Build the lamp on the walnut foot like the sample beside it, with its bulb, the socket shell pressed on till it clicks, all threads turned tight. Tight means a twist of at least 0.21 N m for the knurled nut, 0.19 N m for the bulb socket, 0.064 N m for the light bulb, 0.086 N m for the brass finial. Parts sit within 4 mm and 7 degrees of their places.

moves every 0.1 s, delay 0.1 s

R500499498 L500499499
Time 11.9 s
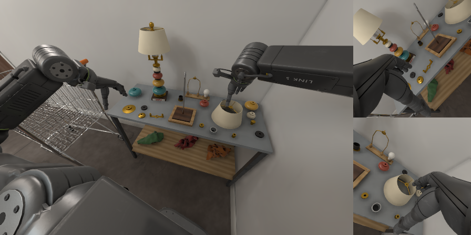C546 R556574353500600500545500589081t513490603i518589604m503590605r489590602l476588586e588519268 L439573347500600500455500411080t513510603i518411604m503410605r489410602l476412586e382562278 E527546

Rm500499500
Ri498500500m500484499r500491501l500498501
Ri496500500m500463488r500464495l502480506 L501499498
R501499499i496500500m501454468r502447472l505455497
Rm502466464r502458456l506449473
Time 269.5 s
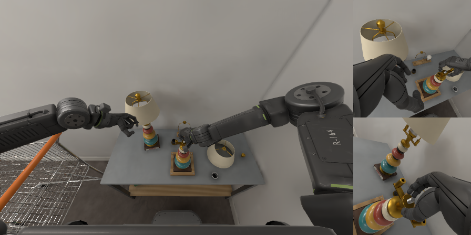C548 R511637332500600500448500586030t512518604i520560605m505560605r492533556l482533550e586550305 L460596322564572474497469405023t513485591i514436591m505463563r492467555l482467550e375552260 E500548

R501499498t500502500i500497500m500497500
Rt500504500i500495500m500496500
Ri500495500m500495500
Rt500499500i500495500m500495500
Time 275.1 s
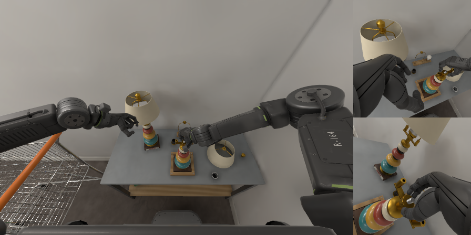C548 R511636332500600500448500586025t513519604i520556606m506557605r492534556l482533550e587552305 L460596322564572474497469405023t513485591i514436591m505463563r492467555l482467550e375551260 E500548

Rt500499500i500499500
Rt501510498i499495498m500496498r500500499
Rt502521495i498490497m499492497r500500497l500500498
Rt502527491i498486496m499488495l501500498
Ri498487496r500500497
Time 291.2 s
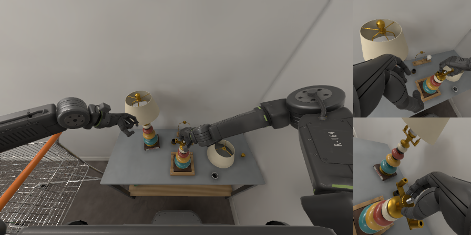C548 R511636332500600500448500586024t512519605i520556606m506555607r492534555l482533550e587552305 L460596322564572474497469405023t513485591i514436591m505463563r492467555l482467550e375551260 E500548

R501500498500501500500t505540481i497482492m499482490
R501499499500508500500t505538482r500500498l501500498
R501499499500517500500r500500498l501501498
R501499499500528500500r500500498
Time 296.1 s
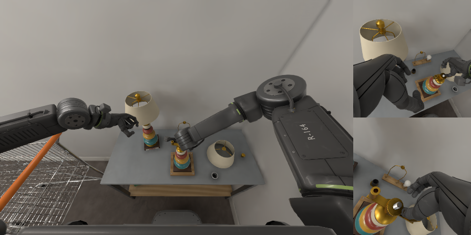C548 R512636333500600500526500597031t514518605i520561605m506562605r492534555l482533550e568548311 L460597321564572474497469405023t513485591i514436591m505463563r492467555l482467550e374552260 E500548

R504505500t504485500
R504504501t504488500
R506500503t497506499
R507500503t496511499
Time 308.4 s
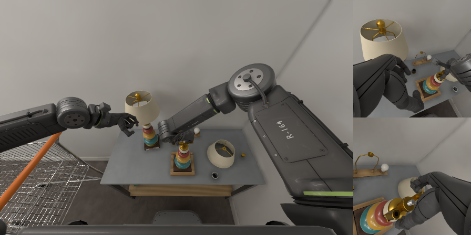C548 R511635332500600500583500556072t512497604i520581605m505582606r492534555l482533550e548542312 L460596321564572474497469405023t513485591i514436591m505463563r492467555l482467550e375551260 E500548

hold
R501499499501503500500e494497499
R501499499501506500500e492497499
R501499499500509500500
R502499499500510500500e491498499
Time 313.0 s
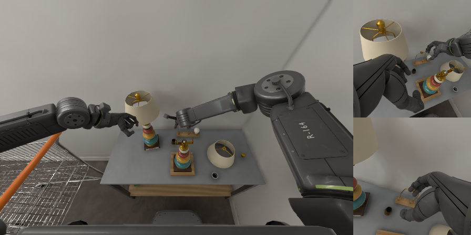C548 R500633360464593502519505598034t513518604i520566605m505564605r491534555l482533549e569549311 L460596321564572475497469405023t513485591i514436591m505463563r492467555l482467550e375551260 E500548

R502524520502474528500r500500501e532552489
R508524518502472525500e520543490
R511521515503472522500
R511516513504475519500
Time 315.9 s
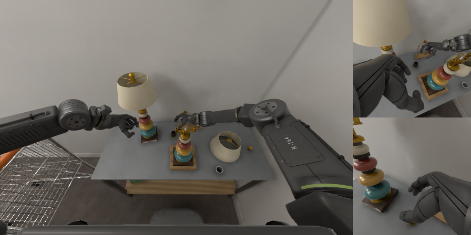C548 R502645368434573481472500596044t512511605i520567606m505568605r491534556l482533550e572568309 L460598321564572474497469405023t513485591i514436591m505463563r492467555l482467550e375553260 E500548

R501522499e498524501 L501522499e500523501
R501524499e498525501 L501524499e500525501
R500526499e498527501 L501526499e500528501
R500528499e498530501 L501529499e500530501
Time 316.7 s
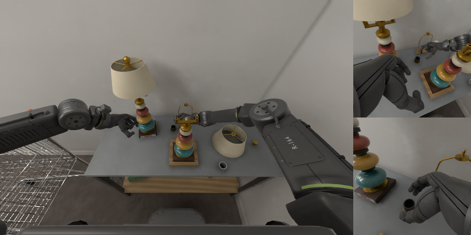C548 R502644368434573481472500596044t512511605i520567606m505568605r491534556l482533550e572567309 L460597321564572474497469405023t513485591i514436591m505463563r492467555l482467550e375553260 E500548

hold
R501501499
hold
hold
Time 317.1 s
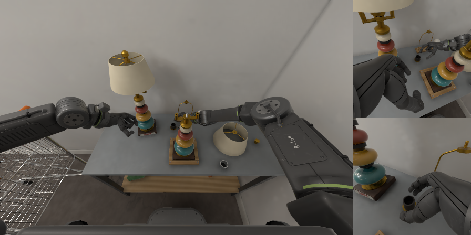C548 R502643368434573481472500596044t512511605i520567606m505568605r491534556l482533550e572565309 L460596321564572474497469405023t513485591i514436591m505463563r492467555l482467550e375552260 E500548

R493508507
R487516514500501499500
R483524517
R485526514
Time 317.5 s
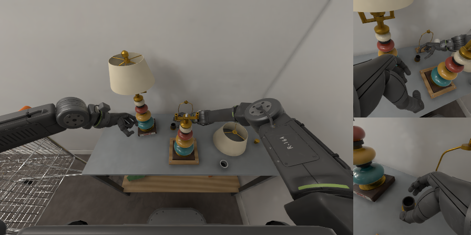C548 R499647372434573481472500596044t512511605i520567606m505568605r491534556l482533550e565568310 L460596321564572474497469405023t513485591i514436591m505463563r492467555l482467550e374552260 E500548

R490526509 L501500499
R495523504
R499517500e487523493
R500509499
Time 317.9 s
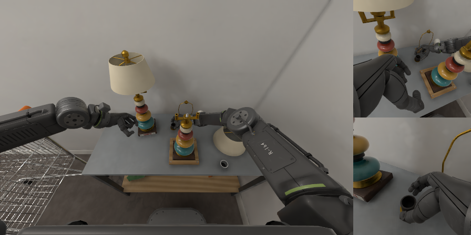C548 R496655374435573481472500596044t512511605i520567606m505568605r491534556l482533550e557576309 L460596321564572474497469405023t513485591i514436591m505463563r492467555l482467550e375552260 E500548

hold
Rt500504500i500497500m500497500
Rt500506500i500495500m500495500
Ri500495500m500495500
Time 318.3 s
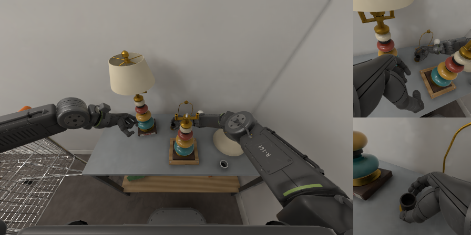C548 R496656374435573481473500596038t512514605i520565606m505565605r491534556l482533550e556578308 L460596321564572474497469405023t513485591i514436591m505463563r492467555l482467550e375552260 E500548

Rt500505500i500494500m500495500
Rt500504500i500494500m500495500
Rt500504500i500494500m500495500
Rt500500499i500499500m500495500
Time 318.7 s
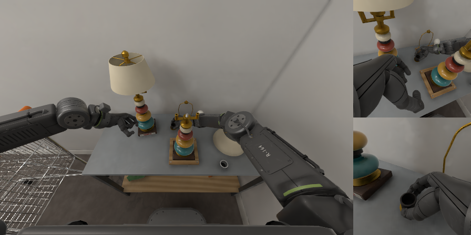C548 R496656374435573481473500596029t512518605i520559606m505559605r491534556l482533550e557578308 L460596321564572474497469405023t513485591i514436591m505463563r492467555l482467550e375552260 E500548

Rt501505499i500497499m500499499l500500499
Rt501512498i499495499m500497499r500500498l500500498
Rt501517496i499492498m500495498l501500498
R501498498r500500497l501501498
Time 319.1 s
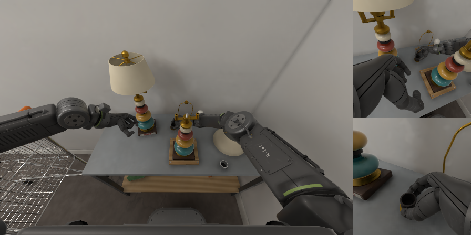C548 R496656374435573481473500596027t512519604i520558606m506559605r491534554l482533548e557578308 L460596321564572474497469405023t513485591i514436591m505463563r492467555l482467550e375552260 E500548

R501490498t501516496i499490497m499493497l501501498
R501481499r500500498l501500498
R501476499i499491498r500500498l500500498
R501476499
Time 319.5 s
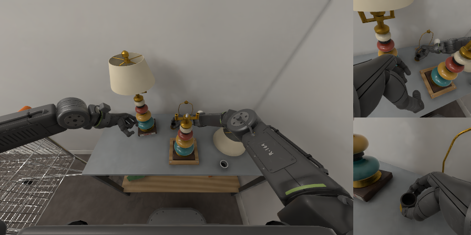C548 R496651374435573481473500596026t512519604i520558606m505559605r492534551l482533546e559574309 L460596321564572474497469405023t513485591i514436591m505463563r492467555l482467550e375552260 E500548

R501483499t502516496m500493498r500500498l500500498
hold
R501496498r500501498l500501498
hold
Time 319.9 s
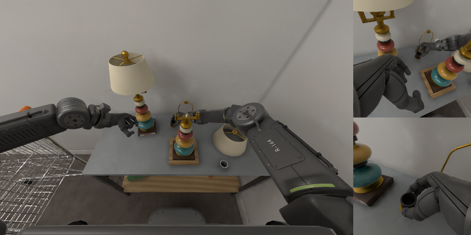C548 R496648374435573481473500596026t512519604i520558606m505559605r492534549l482534544e561571310 L460596321564572474497469405023t513485591i514436591m505463563r492467555l482467550e375552260 E500548

hold
Rr500501498l500501499
R502496499
R505483499499502502500
R509467500497503504500
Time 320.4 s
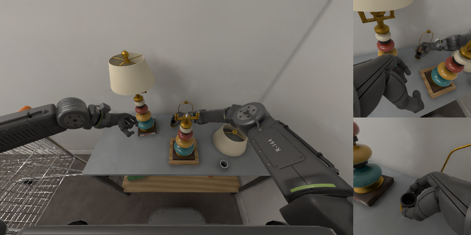C548 R497647374434573481473500596026t512519604i520558606m505559605r492535547l482535543e562570310 L460596321564572474497469405023t513485591i514436591m505463563r492467555l482467550e375552260 E500548

R512449500495506506500
R514437499494509507500
R515430499495512506500
R515428498495514504500
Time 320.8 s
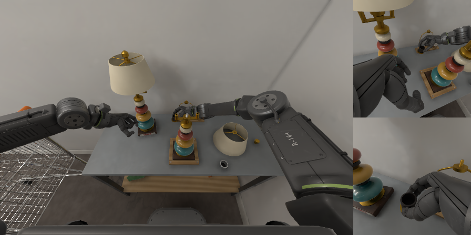C548 R501627375428567485483504599026t512519604i520558606m505559605r492535547l482535543e572556310 L460596321564572474497469405023t513485591i514436591m505463563r492467555l482467550e375552260 E500548

R514427498496517501500
R512426498496519499500
R511426497496521497500
R511425497496523496500
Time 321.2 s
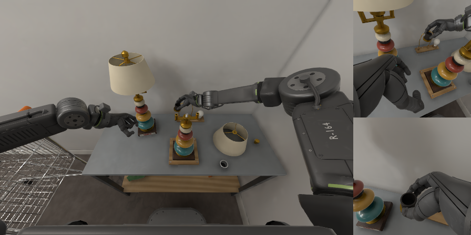C548 R504607375426567496501508600026t512519604i520558606m505559605r492535547l482535543e580538306 L460596321564572474497469405023t513485591i514436591m505463563r492467555l482467550e374552260 E500548

R510426493496525495500e507444480
R510428487497527495500e513457478
R510433473497529495500e518468478
R510440460498531496500e514467477
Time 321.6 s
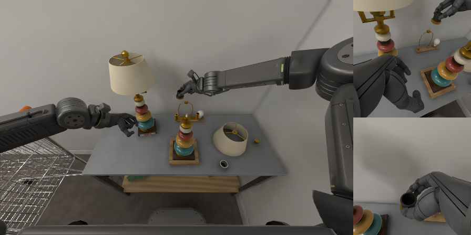C548 R507582372432572516534511594026t512519604i520558606m505559605r492535547l482535543e584523300 L460596321564572474497469405023t513485591i514436591m505463563r492467555l482467550e375552260 E500548

R509451446500531496500
R507462436502531496500t503515496i498490497r500501500
R506475429504529496500e488464482
R505483426504528496500e475459482
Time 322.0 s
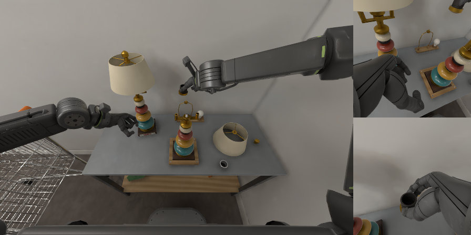C548 R510571353444573538563508578026t513519604i519557605m505558605r492536547l482535543e586512293 L460596322564572474497469405023t513485591i514436591m505463563r492467555l482467550e374552260 E500548

R504490427504526495500e460451478
R504494432504524495500e447447473
R504504448503518496500e446455475
R504512465502513497500e452469482
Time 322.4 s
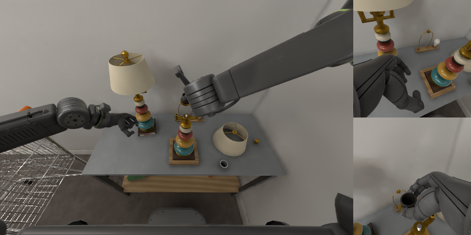C548 R511569335456574552578502562026t513519604i519557605m505558605r492536547l482535543e573497285 L460596322564572474497469405023t513485591i514436591m505463563r492467555l482467550e375552260 E500548

R503513482e467484491
hold
R502504497
hold
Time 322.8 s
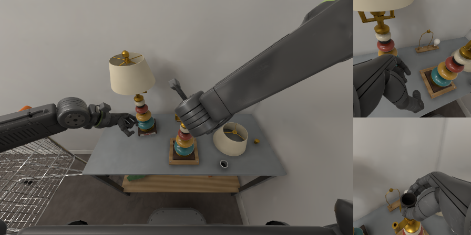C548 R512572331461574555582501557026t513519604i519557605m505558605r492536547l482535543e565493283 L460596322564572474497469405023t513485591i514436591m505463563r492467555l482467550e375552260 E500548

hold
Rt501516496i499491498m500495499
hold
R501502499
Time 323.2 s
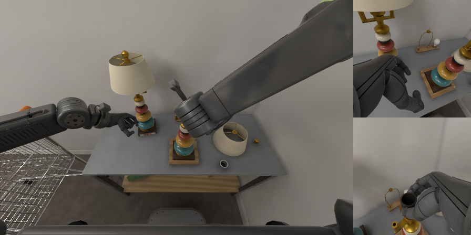C548 R512572331461574555582501557026t513519604i519558606m505558605r492536547l482535543e564492283 L460596322564572474497469405023t513485591i514436591m505463563r492467555l482467550e375552260 E500548

R502504499
R502508499
R502510498
R501511498
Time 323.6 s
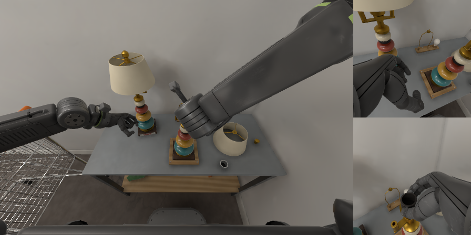C548 R512575331461574555582501557026t512519604i519558606m505558605r492536547l482535543e564493284 L460596322564572474497469405023t513485591i514436591m505463563r492467555l482467550e375552260 E500548

R501511499
hold
R501504499
Rm500493498
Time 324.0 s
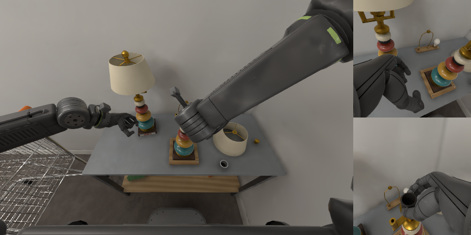C548 R512577331461574555582501557026t512519604i520558606m505558605r492536547l482535543e562495286 L460596322564572474497469405023t513485591i514436591m505463563r492467555l482467550e375552260 E500548

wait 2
Rt500515497i499491498m500494498
Rt500511498i499493499m500496499
Rt500504500i500498500m500498500
Rt500499500i500501500m500501500
Rt500499500m500501500
Rt500498500i499502500m500502500
Rt500498500i500502500m500502500
Rt500497500i500503500m500503500
Rt500499500i500503500r500500501l500500501
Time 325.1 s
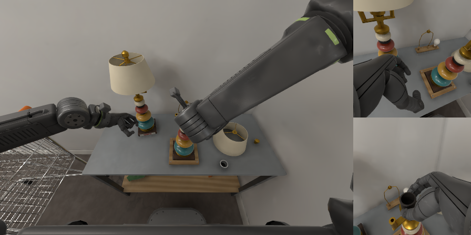C548 R512577331461574555582501557035t513515605i520562606m506562606r492536547l482535543e562495286 L460596322564572474497469405023t513485591i514436591m505463563r492467555l482467550e375552260 E500548

Rr500500503l501497503
Rr500499503l500499503
R501500499499500499500r500498505l501498503
R501499500495500496500r500499503l500500504
R500498501489500492500r500500503
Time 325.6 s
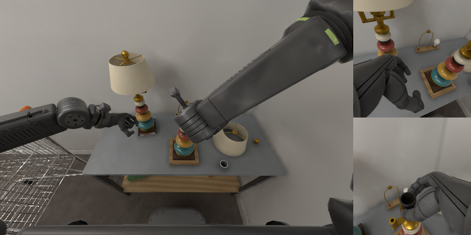C548 R512577331461575554582501557036t513515605i520563606m506563606r492534552l482533546e562495286 L460596322564572474497469405023t513485591i514436591m505463563r492467555l482467550e375552260 E500548

R499497501484500489500r500500502
R499496501482500487500l500500501
R499496501481500486500r500500501
R499497502481500486500r500500501
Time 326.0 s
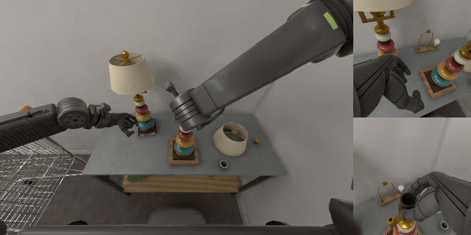C548 R512577331473588539582500557036t513515605i520564606m506563606r492534554l482533549e562494286 L460596322564572474497469405023t513485591i514436591m505463563r492467555l482467550e375552260 E500548

R499497502481500486500l501500501e488502504
R499498501480500487500r500499501e483500502
R498498501480499487500e477498499
R498498501481499487500e473498498
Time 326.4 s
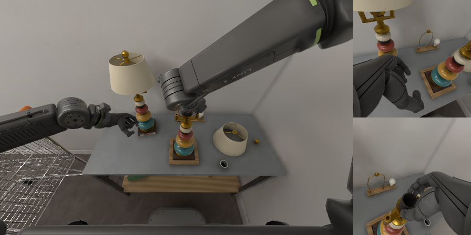C548 R512577331485596522582500557036t513515605i520564606m506563606r492534555l482533550e557494286 L460596322564572474497469405023t513485591i514436591m505463563r492467555l482467550e375552260 E500548

R498498501483499488500e473499499
R498498501485499489500t500501500i500499500m500499500
R500498501490492492500
R501499500495482495500
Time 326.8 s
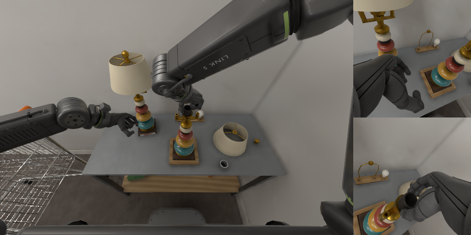C548 R511576331498600503582500558035t513516605i520563606m506563606r492534556l483533550e551494286 L460596322564572474497469405023t513485591i514436591m505463563r492467555l482467550e375552260 E500548

R502500499498463498500e524496495
R502500498499445500500e548502498
R501499498500432500500e567511501
R501499498500426501500
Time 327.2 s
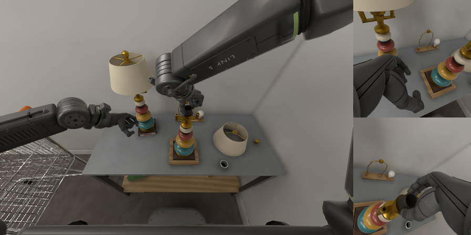C548 R511576332501600499544501590034t513516605i520563606m506562606r492534556l483533550e562494286 L460596322564572474497469405023t513485591i514436591m505463563r492467555l482467550e375552260 E500548

R501499499500424501500e578526500
R501499499500423501500
R501499498501424501500
R501499498501427501500e559548505
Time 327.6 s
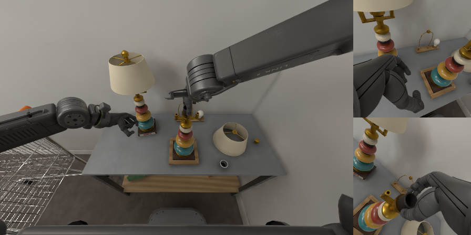C548 R511576331501600498474502596034t513516605i520563606m506562606r492534556l483533550e585503285 L460596322564572474497469405023t513485591i514436591m505463563r492467555l482467550e374552260 E500548

R501499500502439502500
R502499501501455502500t500503500i500495500m500499500
R501499501501479502500t500506500i500492500
R501499499500502501500i500492500
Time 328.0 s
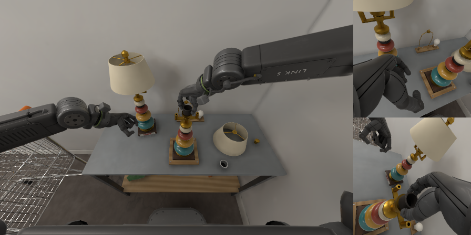C548 R511576331501600500421501562031t513517605i520560606m506562606r492534556l483533550e596515287 L460596322564572474497469405023t513485591i514436591m505463563r492467555l482467550e374552260 E500548

R500499498500528500500t500501500i500496499m500499500
R501500498500550500500t500506498i500494498m500497499r500500499l500500499
R500500498501565500500t501510497i499492497m500495498r500500498l500500498
R501499500502573500500t502512497i498491498m500494498r500500497
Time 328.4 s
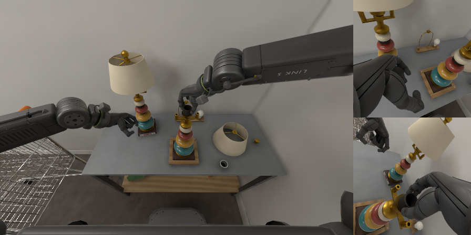C548 R511576331501600499442502582027t512520604i521558606m506561605r492534555l482533550e589507286 L460596321564572474497469405023t513485591i514436591m505463563r492467555l482467550e375552260 E500548

R501498501502576501500i498491498l500500498e434467505
R502498500502577500500r500500498l500500498
R502498499502577500500r500500498e423478503
R502499499501577499500r500500498l501500498e418480496
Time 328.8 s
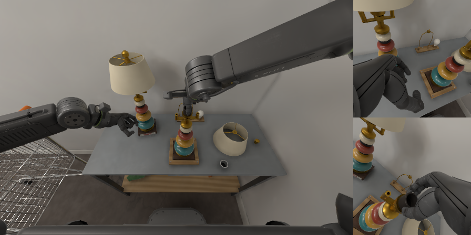C548 R511577332500600499519501598026t513520604i521558606m506559605r492533552l482533547e569498288 L460596322564572474497469405023t513485591i514436591m505463563r492467555l482467550e375552260 E500548

R502499498501577499500e416484491
R502498498501576499500r500500498l500500498e421492491
R501498498502565499500e434498491
R501498498501548500500t502510498i499493498m499497499r500500498e448501491
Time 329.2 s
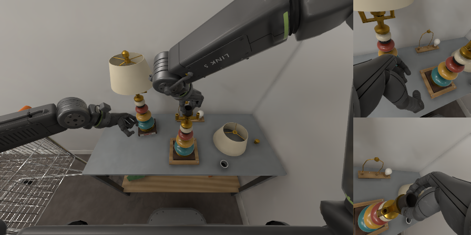C548 R512577332500600499590500544026t513520604i521557606m506559605r492533550l482533545e545494285 L460596322564572474497469405023t513485591i514436591m505463563r492467555l482467550e375552260 E500548

R501499498501523500500t501504499i499497499m500499499r499500500
R502499498500500500500t500499500i500501500m500501500r500500501l500500501e499501501
R502499498500473500500t500499500e527501507
R502499499500450500500t500499500i500502500m500502500
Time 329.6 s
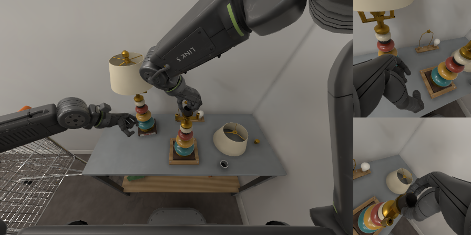C548 R511577331500600500596500528029t513518604i521559606m505560605r492533550l482533545e541494284 L461596321564572474497469405023t513485591i514436591m505463563r492467555l482467550e375552260 E500548

R501499499500434501500t500498500i500502500m500503500e557497502
R500499498500426501500i500502500m500502500e567501502
R500499497500423501500t499499500m501500500e578512506
R500499498500423500500m500499500
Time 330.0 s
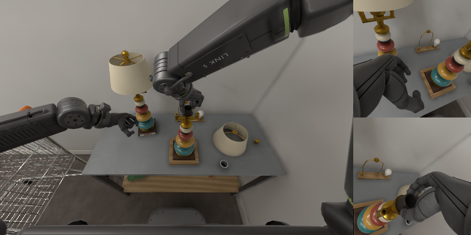C548 R511577332500600499558500582033t513516605i521561606m506562605r492533550l482533545e560493285 L460596322564572474497469405023t513485591i514436591m505463563r492467555l482467550e375552260 E500548

R500499498501423500500t500501500i500503500r500500502l500500501
R501500498501423501500t500501500i499502500m499500501
R501499498501423501500l500500501
R501499498501424501500m500501500r500500502l500500501e562547504
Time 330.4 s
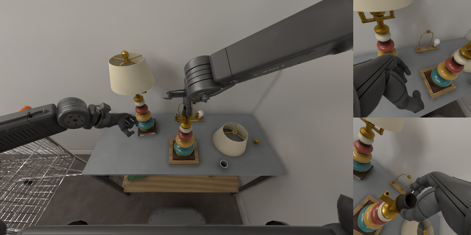C548 R511577331501600499469502595034t513516605i520563606m505562605r492533552l482533546e584502286 L460596322564572474497469405023t513485591i514436591m505463563r492467555l482467550e375552260 E500548

R501498499501435502500l500500501
R501499501501450502500r499501503l500500503
R501499501501468502500
hold
